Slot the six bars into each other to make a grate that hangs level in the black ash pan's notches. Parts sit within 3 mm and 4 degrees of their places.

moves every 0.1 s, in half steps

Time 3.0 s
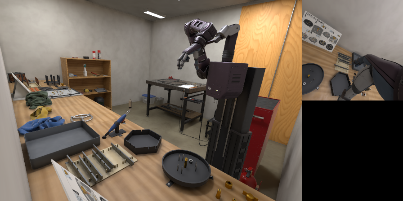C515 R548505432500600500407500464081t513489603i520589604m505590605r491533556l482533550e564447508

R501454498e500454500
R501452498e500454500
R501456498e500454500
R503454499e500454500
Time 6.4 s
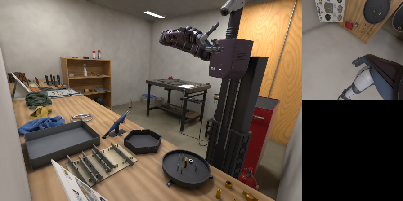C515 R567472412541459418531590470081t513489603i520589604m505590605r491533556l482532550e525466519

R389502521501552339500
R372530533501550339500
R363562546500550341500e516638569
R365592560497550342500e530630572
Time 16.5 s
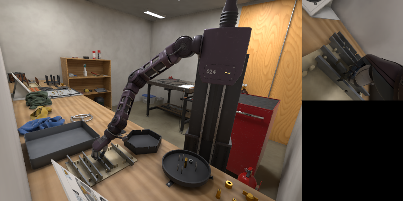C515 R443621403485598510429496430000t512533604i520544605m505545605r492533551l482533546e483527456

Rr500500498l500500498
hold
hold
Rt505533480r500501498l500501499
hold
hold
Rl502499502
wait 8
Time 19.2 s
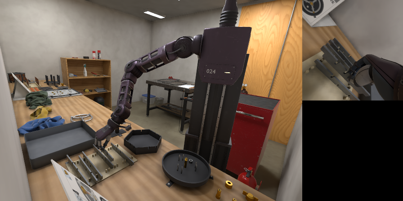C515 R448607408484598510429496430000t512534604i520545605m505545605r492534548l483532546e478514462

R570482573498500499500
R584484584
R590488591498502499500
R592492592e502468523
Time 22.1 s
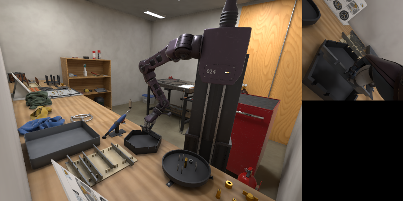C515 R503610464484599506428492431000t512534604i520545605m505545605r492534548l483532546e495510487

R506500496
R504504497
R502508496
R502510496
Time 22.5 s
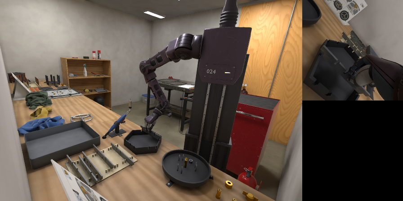C515 R504611464484599506428492431000t512534604i520545605m505545605r492534548l483532546e496511488

R502510496
R501510498
R501510498
R501510498
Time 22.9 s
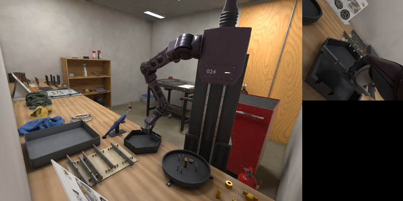C515 R504613464484599506428492431000t512534604i520545605m505545605r492534548l483532546e498513488

R502510496
R502512496
R502512496
R501510498
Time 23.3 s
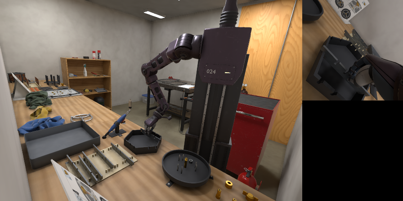C515 R504616464484599506428492431000t512534604i520545605m505545605r492534548l483532546e499515488

R501510498
R502510496
R502508496
hold
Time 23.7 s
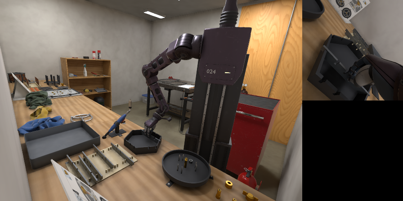C515 R504618464484599506428492431000t512534604i520545605m505545605r492534548l483532546e500516488

R501500498
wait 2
Rt502518492i498492496m500492495l500499500
Rt501500500i500499500m500499500l500500501
Rt500498500i500502500m500502500l500501500
Rt500497500i500503500m500503500l500501500
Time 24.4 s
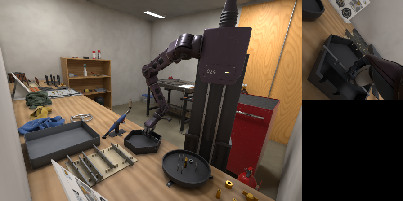C515 R504618464484599506428492431002t513531604i520546605m505546605r492534548l483532546e501516488

R501500498
hold
Rt500499500r500500501l501500501
Ri500501500m500501500r500499502l500500501
Rr500500505
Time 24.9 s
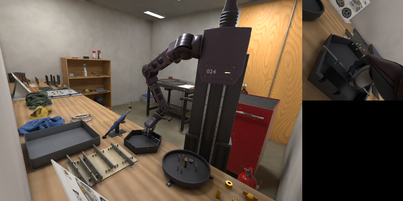C515 R504618464484599506428492431007t512530604i520549605m505549605r492534550l482533546e501516488

Rr500500503l500500501
Rr500499503l500500501
R502496496r500500502l500500501
R501486498l500500501
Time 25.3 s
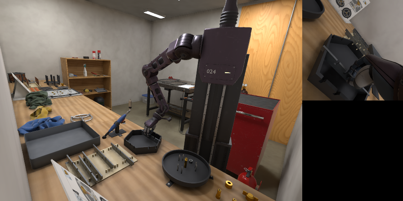C515 R504618464484599506428492431007t513529604i520549605m505549605r492533553l482533547e501516488

R498470495l500500501e477480493
R488452479502500501500r500500502l500500501
R474442457504500502500l500500501
R453458422508500506500l500500501
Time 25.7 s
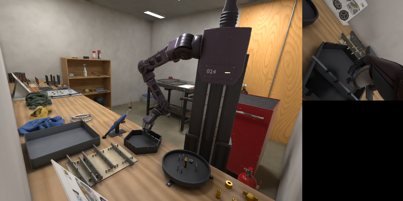C515 R500609459483598507428493431007t513529604i520549605m505549605r492533555l482533549e494511486

R434480396512500508500l501500501
R425496378512502508500
R423498377512502508500
R423500377513500510500l500500501
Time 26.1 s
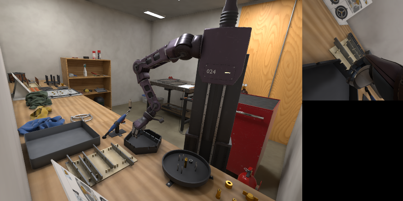C515 R485608437478596516428495431007t513529604i520549605m505549605r492533556l483533549e487511479

R426504381511500510500e486538454
R434516392510500507500
R443526409507500503500
R461528437
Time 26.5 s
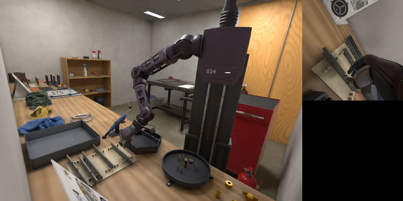C515 R472611418474594522428496431007t513529604i520549605m505549605r492533556l482533550e486520470

R478524461
R492514483
hold
hold
hold
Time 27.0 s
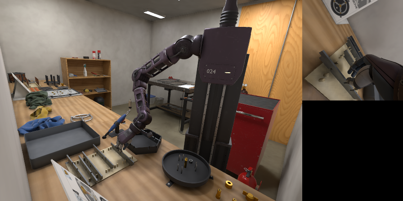C515 R470614415474594522428496430007t513529604i520549605m505549605r492533556l482533550e487524467

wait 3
R502498501
hold
hold
R501500498
hold
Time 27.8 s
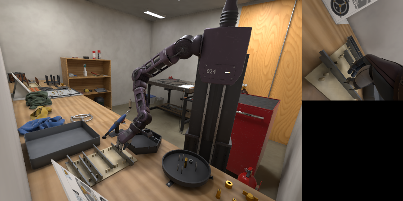C515 R470614415474594522428496430007t513529604i520549605m505549605r492533556l482533550e487524467

R504506497
R504514497501502503500
R504524497
R503528499
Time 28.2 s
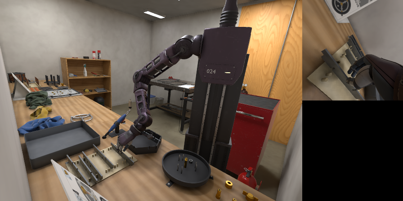C515 R470617415473594522428496431007t513529604i520549605m505549605r492533556l482533550e489527467

R503526499
R503520499
hold
R501504498
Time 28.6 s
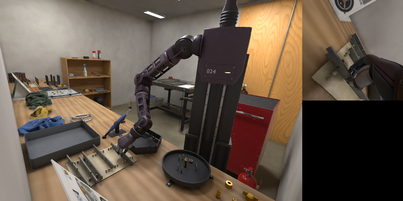C515 R470620415473594522428496431007t513529604i520549605m505549605r492533556l482533550e491530466

R501500498
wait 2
Rt500504500i500496500m500496500
hold
Rt500504500i500496500m500496500
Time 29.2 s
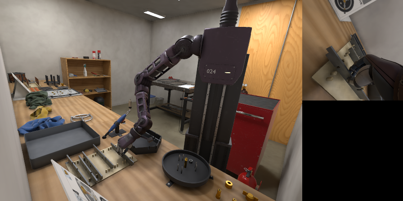C515 R470620415473594522428496431003t512531605i520546605m505547605r492533556l482533550e491530466

Rt500499500i500495500m500499500
Rt501507498i499498499m500497499
Rt502521491i498492496m500491495r500500498l500500498
Rt505532483i496487493m499486492
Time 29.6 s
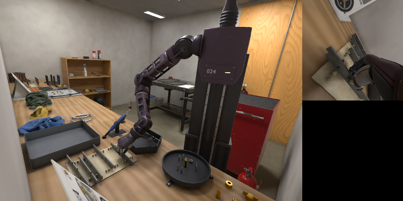C515 R470620415473594522428496431000t513533604i520545605m506546605r492533555l482533549e491530466

Rt505534480i496484492m498484490r500500497l501500498
Rl501500498
Rt505532481i498483491r500500498
Rm498483490r500500498l500500498
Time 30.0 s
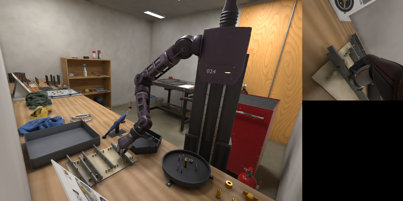C515 R470620415473594522428496431000t513534604i520545605m506545605r492533552l483533547e491530466

Rr500500498l500500498
hold
Ri496484492r500500498l501499500
Rm499484490l501499500
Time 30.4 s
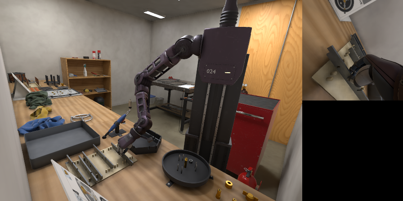C515 R470621415473594522428496431000t513534604i521545605m505545605r492533550l483532546e491530466

hold
hold
hold
hold
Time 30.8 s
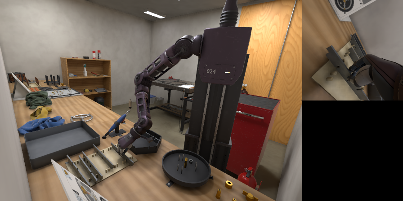C515 R470620415473594522428496431000t513534604i521545605m505545605r492533550l483532545e491530466

hold
hold
hold
hold
R503478499
